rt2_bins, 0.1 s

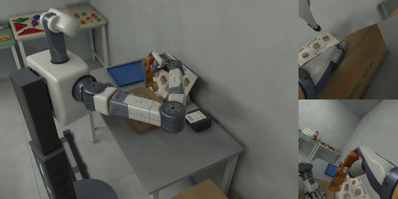R 481 -123 449, 13 71 -69, 26 65 71, 16, tips 17 28 124, 25 59 126, 9 58 125, -10 44 56, -22 42 51. L 474 -3 67, 26 -37 -89, -59 67 -45, 29, tips 50 -105 74, 27 -144 96, 4 -154 101, -17 -145 97, -39 -123 85. Base. Camera -411 -1052 1154, 56 58 -59, 73 -69 0

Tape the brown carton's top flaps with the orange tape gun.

0 134 147 129 118 131 128 253 128 128 128 128 128 128 128 128 128 128 128 128 128 128 128 128 128 128 128 128 128 186 128 128 128 128 128 128 128 128 128 128 128 128 127 130 129 128 128 128
